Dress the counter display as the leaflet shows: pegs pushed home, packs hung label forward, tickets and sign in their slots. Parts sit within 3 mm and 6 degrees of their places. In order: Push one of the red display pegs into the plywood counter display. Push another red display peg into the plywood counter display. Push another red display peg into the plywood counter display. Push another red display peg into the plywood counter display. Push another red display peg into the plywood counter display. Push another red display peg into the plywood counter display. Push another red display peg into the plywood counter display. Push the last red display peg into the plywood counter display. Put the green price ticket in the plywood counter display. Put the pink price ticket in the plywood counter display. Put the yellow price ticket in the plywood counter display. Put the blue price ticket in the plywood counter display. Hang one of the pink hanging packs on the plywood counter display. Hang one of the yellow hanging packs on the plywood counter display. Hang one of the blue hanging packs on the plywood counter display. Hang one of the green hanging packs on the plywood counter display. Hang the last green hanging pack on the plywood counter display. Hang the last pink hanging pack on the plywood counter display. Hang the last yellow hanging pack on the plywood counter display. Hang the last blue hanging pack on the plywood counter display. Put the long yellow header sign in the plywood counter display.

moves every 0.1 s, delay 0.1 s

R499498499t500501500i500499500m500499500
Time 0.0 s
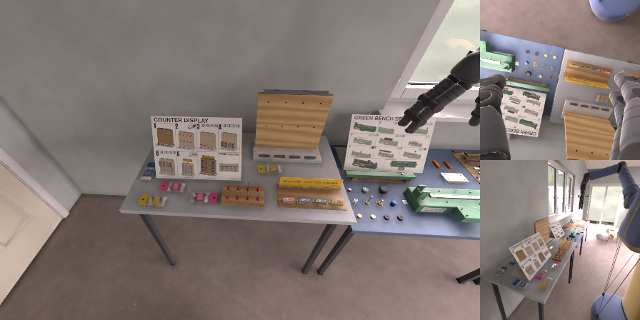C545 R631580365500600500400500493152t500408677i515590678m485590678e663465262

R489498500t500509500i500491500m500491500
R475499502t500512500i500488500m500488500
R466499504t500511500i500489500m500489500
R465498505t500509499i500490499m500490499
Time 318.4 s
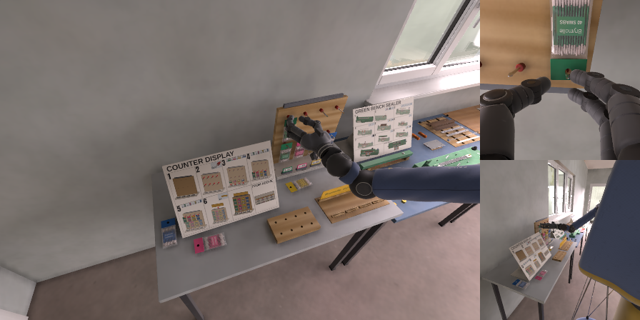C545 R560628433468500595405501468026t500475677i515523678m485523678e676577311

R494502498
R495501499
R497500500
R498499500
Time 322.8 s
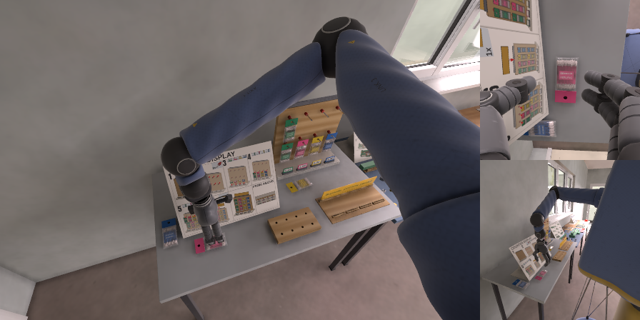C545 R477678344511599507524504403069t500453677i515545678m485545678e551543378

R497515496
R500509499
R500503499500500500500
hold
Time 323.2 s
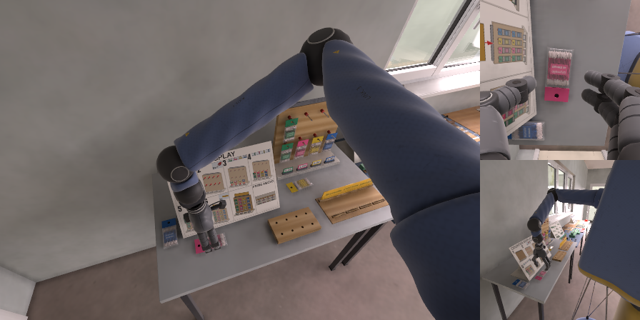C545 R475684342511599503527500404069t500453677i515545678m485545678e550548378

hold
hold
hold
R500499500
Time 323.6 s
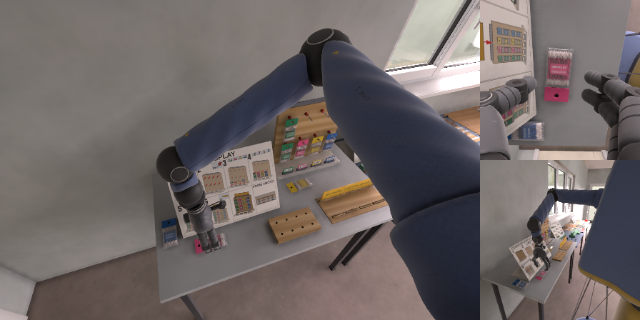C545 R475684342512599503527500404069t500453677i515545678m485545678e551548378

R501500500
hold
hold
hold
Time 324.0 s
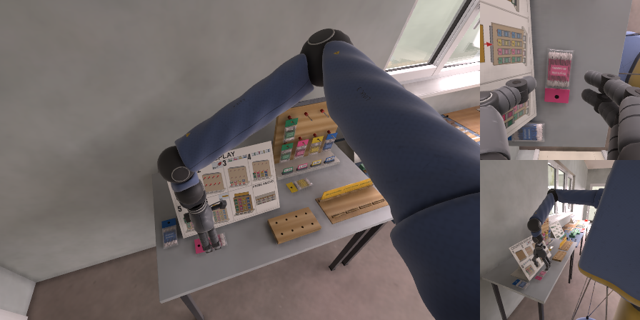C545 R475684342512599503527500404069t500453677i515545678m485545678e551548378

R500509499500501500500
R501519498500502500500
R502523499
R502522499
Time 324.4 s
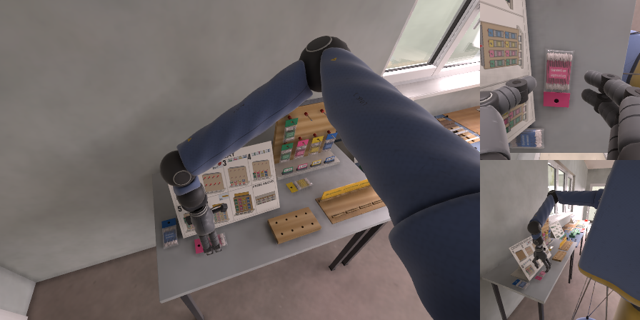C545 R476691342512599503526500403069t500453677i515545678m485545678e551553378

R502521499
R502519499
R501514500
R500508499
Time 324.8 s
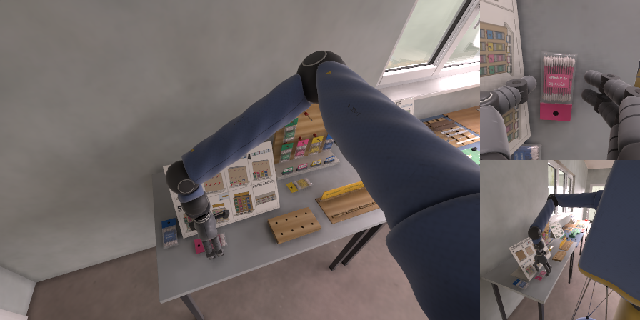C545 R477699343512599503526500403069t500453677i515545678m485545678e551560378

R500504499
hold
hold
Rt500504500i500496500m500496500
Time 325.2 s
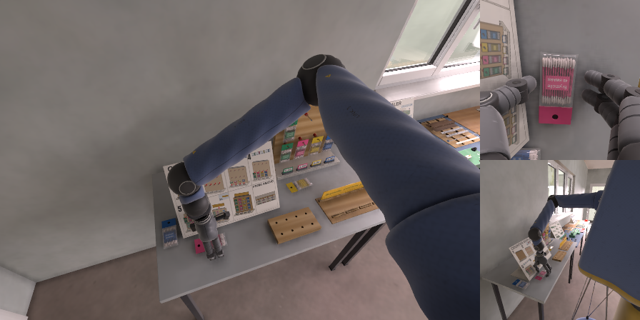C545 R477700343512599502526499403069t500453677i515545678m485545678e552561378

Rt500505500i500495500m500495500
Rt500505500
Rt500505499i500495500
Rt500505499i500495500
Rt500505500i500495500
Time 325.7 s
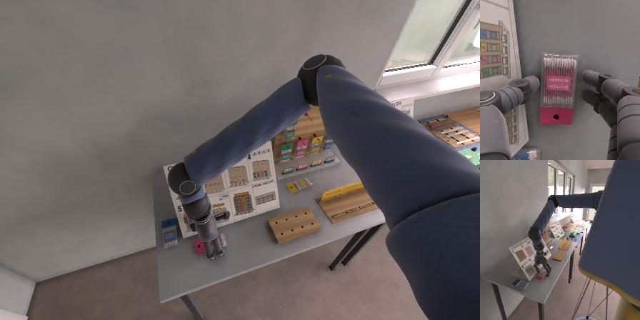C545 R477700342512599502526499403060t500459676i515539678m485544678e552561378

Rt500504500i500495500m500500501
Rt500500501i500499500m500499500
Rt500503499i500497499m500496500
Rt500506499i500495499m500494500
R499498499501501500500t500507498m500493499
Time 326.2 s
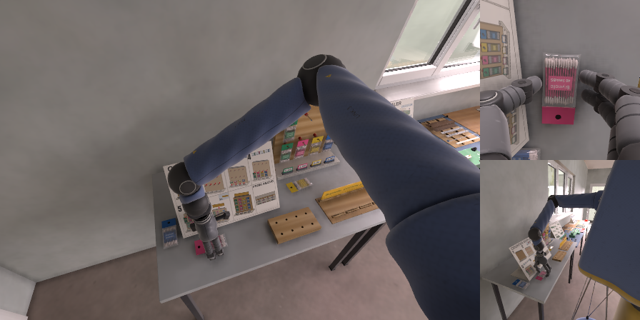C545 R477700343512599502526499403056t500462677i515537678m485544678e552561378

R500487500503503500500t500507499i500493499m500492500e501489501
R504475502505507501500t500507499i500491499
R519467509508514504500t500507499m500496500
R536466519511521507500t500508498i500490498e552474500
